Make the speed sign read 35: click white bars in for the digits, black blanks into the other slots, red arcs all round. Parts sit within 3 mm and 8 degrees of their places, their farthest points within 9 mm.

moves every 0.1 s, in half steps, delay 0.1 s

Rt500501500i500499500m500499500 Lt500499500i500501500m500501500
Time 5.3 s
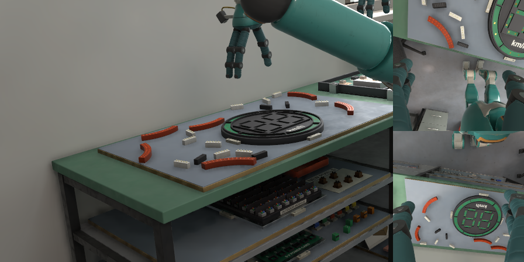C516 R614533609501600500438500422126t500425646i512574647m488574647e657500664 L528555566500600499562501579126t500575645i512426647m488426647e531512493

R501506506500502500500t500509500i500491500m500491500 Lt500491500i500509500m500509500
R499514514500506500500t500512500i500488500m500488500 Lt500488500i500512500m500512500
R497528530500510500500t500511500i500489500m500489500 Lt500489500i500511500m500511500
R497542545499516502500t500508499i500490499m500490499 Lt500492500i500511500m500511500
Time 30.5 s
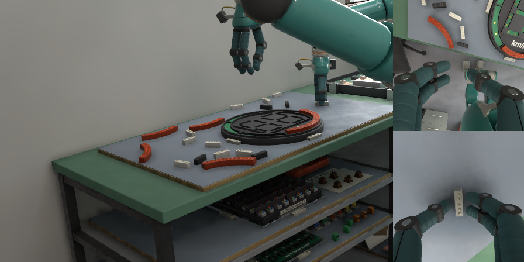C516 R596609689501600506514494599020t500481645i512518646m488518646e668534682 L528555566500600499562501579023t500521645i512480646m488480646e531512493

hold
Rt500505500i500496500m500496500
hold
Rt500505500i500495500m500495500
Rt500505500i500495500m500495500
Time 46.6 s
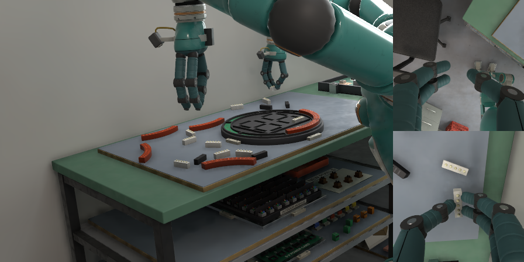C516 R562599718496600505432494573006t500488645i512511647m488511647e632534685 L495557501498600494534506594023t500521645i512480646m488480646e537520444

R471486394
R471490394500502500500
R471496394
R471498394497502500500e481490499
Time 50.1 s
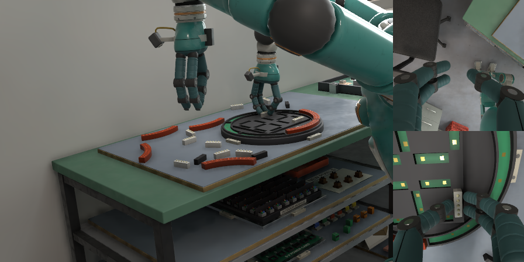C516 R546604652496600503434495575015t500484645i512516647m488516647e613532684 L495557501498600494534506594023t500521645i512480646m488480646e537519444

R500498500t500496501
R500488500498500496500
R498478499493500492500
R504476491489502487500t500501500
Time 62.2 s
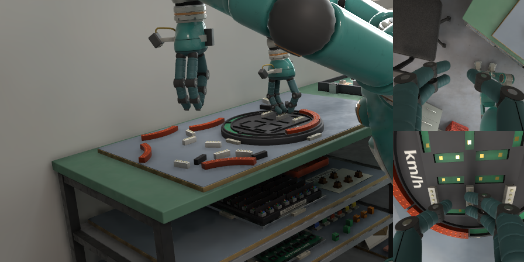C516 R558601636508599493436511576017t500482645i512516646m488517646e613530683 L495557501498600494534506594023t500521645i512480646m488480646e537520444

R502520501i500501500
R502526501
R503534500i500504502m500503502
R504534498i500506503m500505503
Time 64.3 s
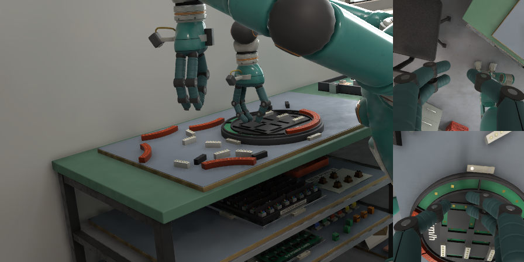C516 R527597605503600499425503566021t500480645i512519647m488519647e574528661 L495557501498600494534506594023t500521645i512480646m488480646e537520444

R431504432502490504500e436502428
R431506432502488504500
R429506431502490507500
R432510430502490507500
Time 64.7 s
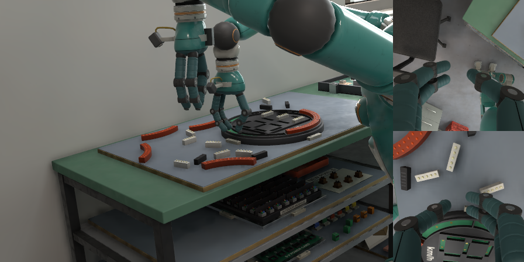C516 R512598590500600501420499559021t500480645i512518647m488519647e560530644 L495557501498600494534506594023t500521645i512480646m488480646e537519444

R434510431501490506500
R438512439502490504500
R448514449502492504500
R463512463
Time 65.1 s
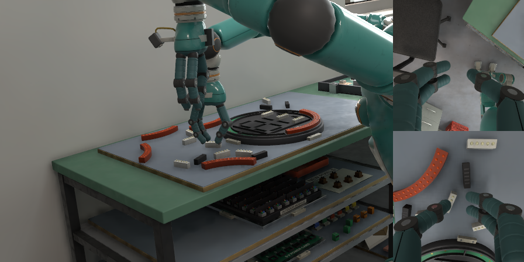C516 R499601576497600503416496553021t500480645i512518647m488519647e552535627 L495558501498600494534506594023t500521645i512480646m488480646e537519444

R477512478500496503500
R488510489
hold
hold
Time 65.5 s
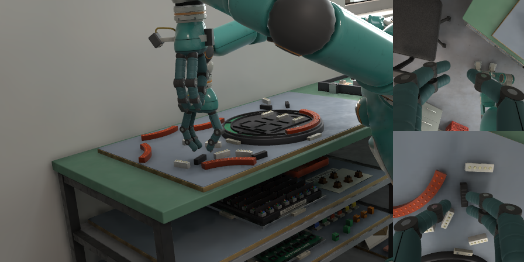C516 R495603573496600503415495552021t500480645i512518647m488519647e551537623 L495557501498600494534506594023t500521645i512480646m488480646e537519444

hold
R495500504499500502500
R491504506e500496500
R489510504
R490514503
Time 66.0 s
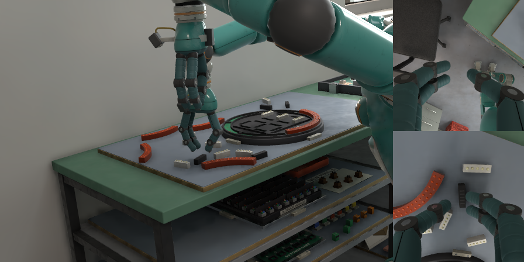C516 R494603574495600503415494552021t500480645i512518647m488519647e551536622 L495557501498600495534506594023t500521645i512480646m488480646e537519444

R493522502
R497524500
R500522500
R502516501
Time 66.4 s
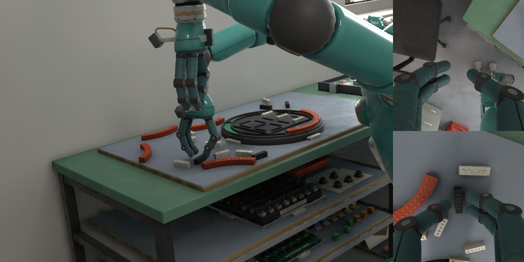C516 R493608574495600503415494552021t500480645i512518647m488519647e550539622 L495558501498600494534506594023t500521645i512480646m488480646e537519444

R502510501
hold
hold
hold
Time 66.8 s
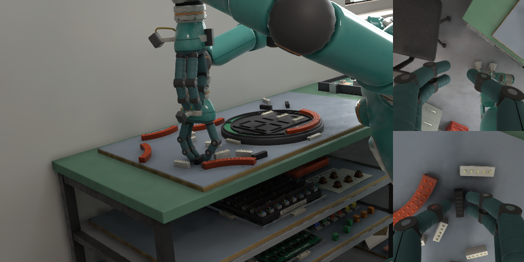C516 R493609574495600503415494552021t500480645i512518647m488519647e550540622 L495558501498600494534506594023t500521645i512480646m488480646e537519444

Rt500505500i500495500m500495500
hold
Ri500495500m500494500
Rt500505500i500495500m500494500
Rt500505500i500495500m500494500
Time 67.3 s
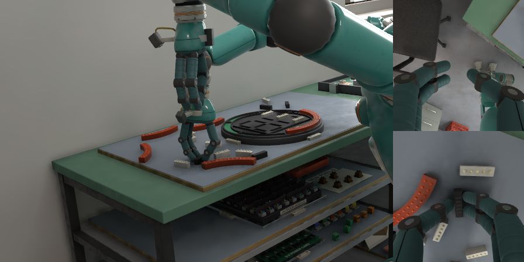C516 R493609574495600503415494552010t500486645i512513647m488513647e550540622 L495558501498600494534506594023t500521645i512480646m488480646e537519444

Rt500499500i500495500m500497500
Rt500505498i500496498m500495498
Rt500512495i500492496m500491496
Rt500518492i500490495m500488494
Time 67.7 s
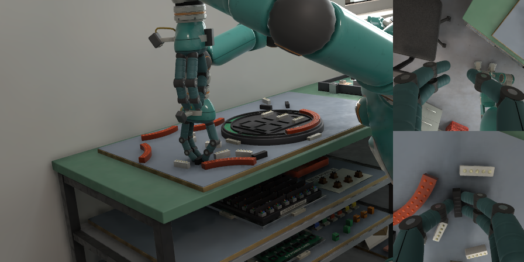C516 R493609574495600503415494552008t500486646i512511647m488511647e550540622 L495558501498600494534506594023t500521645i512480646m488480646e537519444

Rt500516492
R500494500t500516492i500488495m500487494
R502486501
R507474508500498500500
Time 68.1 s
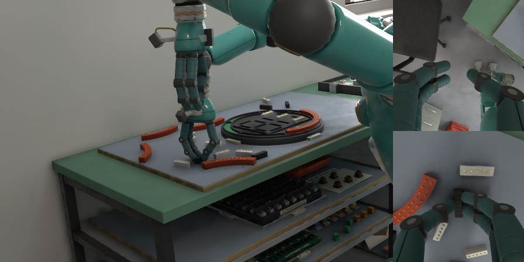C516 R493608574495600503415494552006t500488645i512511646m488511647e550539622 L495558501498600494534506594023t500521645i512480646m488480646e537519444

R515466513500494500500
R526464522500484500500
R535470531500474500500
R538476536500466500500e522476551
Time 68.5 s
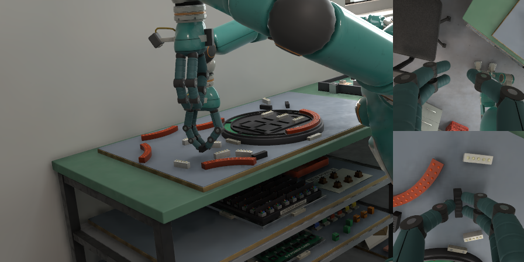C516 R498601579495600502409494542006t500488645i512511646m488511647e553535630 L495558501498600495534506594023t500521645i512480646m488480646e537519444

R540480537500464500500
R543484536500464500500
R543490539500464500500
R543492539500464500500
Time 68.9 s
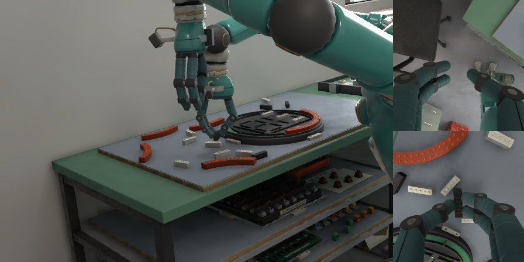C516 R507598587494600501401494516006t500488645i512511646m488511647e559532643 L495558501498600495534506594023t500521645i512480646m488480646e537519444

R543494539502464501500
R543496539502464501500
R543498539501464498500e536494546
R543500539501464498500e537496544
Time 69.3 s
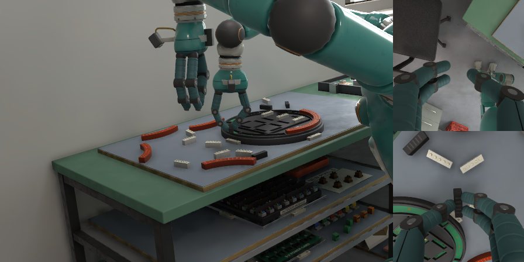C516 R517597595494600499401494488006t500488645i512511646m488511647e566531654 L495558501498600495534506594023t500521645i512480646m488480646e537519444

R543500539500464500500e540498544
R543502539500464500500
R545504540500464500500
R544504538501464498500
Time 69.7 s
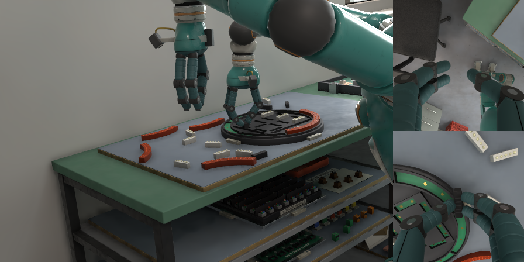C516 R526597604494600497408493462006t500488645i512511646m488511647e575531664 L495557501498600495534506594023t500521645i512480646m488480646e537520444

R543508539501464498500
R538510536500468500500
R533510529500474500500
R523510519501480498500
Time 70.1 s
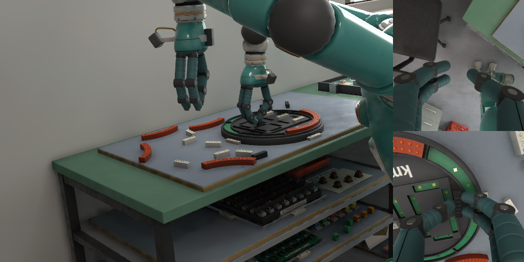C516 R535599611495600496419494441006t500488645i512511646m488511647e584533671 L495557501498600495534506594023t500521645i512480646m488480646e537520444

R513510512501486498500
R505508506
R500502503500498500500
R500500500
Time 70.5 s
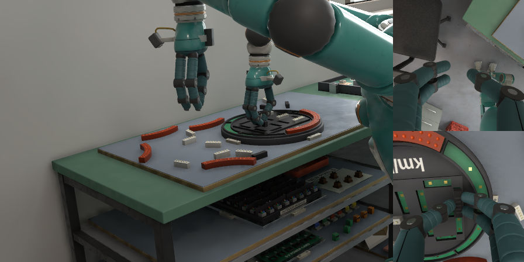C516 R537600613496600496424494436006t500488645i512511646m488511647e586534673 L495558501498600494534506594023t500521645i512480646m488480646e537520444

hold
R500500500
R499504502
R496514502501498498500
R495518504e494500495
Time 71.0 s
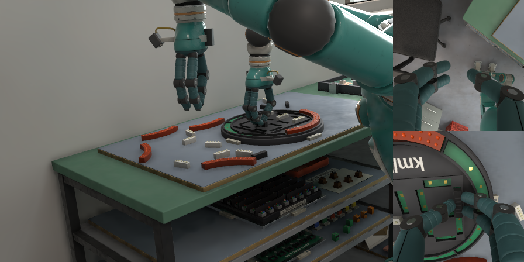C516 R536602613496600496424495435006t500488645i512511646m488511647e585534673 L495557501498600494534506594023t500521645i512480646m488480646e537520444

R496516502
R500510500
R501508498
R500504500
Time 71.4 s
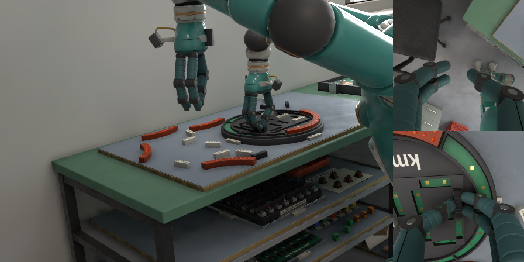C516 R536604614497600497424495435006t500488645i512511646m488511647e585535672 L495557501498600494534506594023t500521645i512480646m488480646e537520444

R500502500
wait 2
Rt500508497i500493498m500493498
R500500500t500499500i500499500m500499500
Rt500498500i500501500m500501500
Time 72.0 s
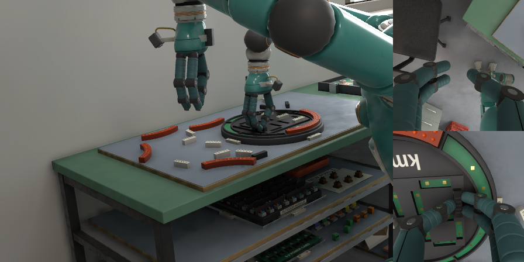C516 R536604614497600497424495435007t500488645i512512647m488512647e585535672 L495558501498600494534506594023t500521645i512480646m488480646e537520444

Rt500497500i500503500m500503500
Rt500497500i500504500m500504500
Rt500497500
Rt500497500m500502499
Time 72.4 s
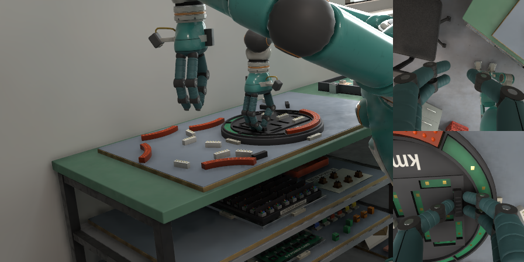C516 R536604614497600497424495435014t500484645i512515647m488515647e585535672 L495558501498600494534506594023t500521645i512480646m488480646e537520444

Rt500497500
hold
Ri500500499
R500494500502500497500
R498482499505500494500
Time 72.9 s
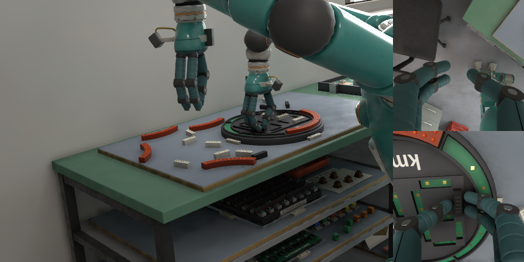C516 R536604614498600497424496435017t500482645i512516646m488516646e584534672 L495558501498600494534506594023t500521645i512480646m488480646e537520444

R503476502507500490500t500500501i500501500m500501500
R513480509511502488500
R519490511512502487500
R514502511510502490500
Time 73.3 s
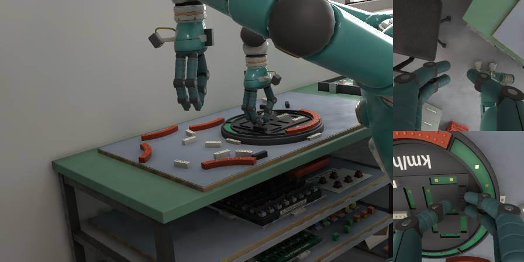C516 R539600615506600505424507436018t500482646i512517646m488517646e582532670 L495557501498600494534506594023t500521645i512480646m488480646e537520444

R508512506
R503514502501500498500
R500516500
R500520500
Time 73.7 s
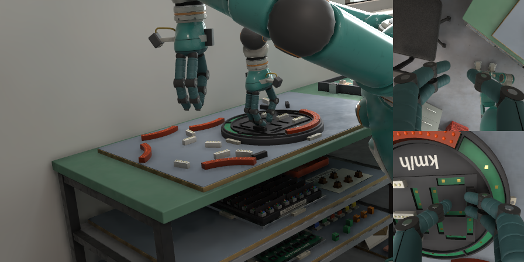C516 R539602616508599507424510436017t500482646i512515646m488516646e581533669 L495557501498600494534506594023t500521645i512480646m488480646e537520444

R502528501i500502501m500502501
R502534504i500504502m500504502
R504536505i500506504m500506504
Ri500509505m500509505
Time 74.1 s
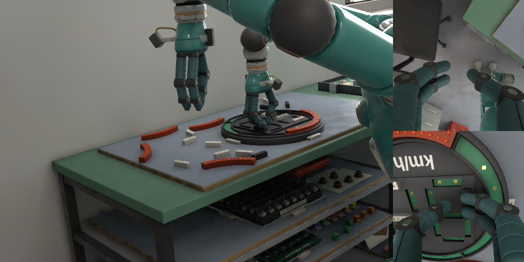C516 R539603615506600506424508436012t500482646i512510642m488510642e581534669 L496557501498600495534506594023t500521645i512480646m488480646e537520444

Ri500512506m500511506
Ri500514507m500513507
Ri500515508m500515508
R507518508t500499500i500518508m500517508
R507500508i500520508m500519508
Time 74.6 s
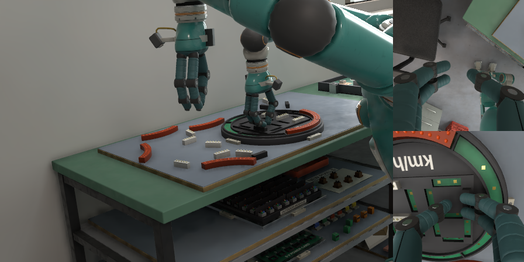C516 R539603616506600506423508436012t500482646i512511644m488511644e582533670 L496558501498600495534506594023t500521645i512480646m488480646e537520444

R499486494502498497500i500520506m500519506
R487480471499492502500i500517504m500516504
R478480446496486505500e467488471
R469486430494480505500i500493498m500494498e457490461
